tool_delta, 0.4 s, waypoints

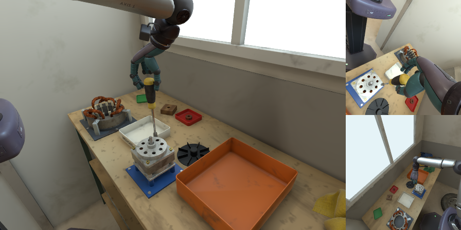R -89 228 565, 4 100 1, -87 3 48, 45, tips 15 16 124, 23 76 125, 6 77 125, -10 40 66, -22 39 60. Base. Camera 1360, -3 51 86, 100 5 0

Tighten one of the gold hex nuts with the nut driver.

R500497509497503500499t500501500i500500500m500500500r500500500l501500499
